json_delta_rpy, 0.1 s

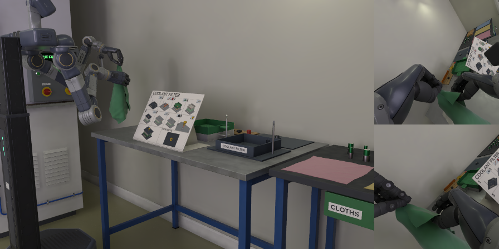R 519 -67 1184, 77 54 -34, 58 -82 0, 9, tips 15 35 124, 21 59 125, 4 58 125, -12 59 122, -27 61 110. L 508 -37 1277, 27 -32 -91, -59 69 -42, 0, tips 17 -46 120, 22 -52 126, 5 -42 123, -12 -47 122, -27 -49 109. Base. Camera -669 -1868 1270, 68 71 -17, 72 -69 -1

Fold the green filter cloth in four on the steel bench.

{}
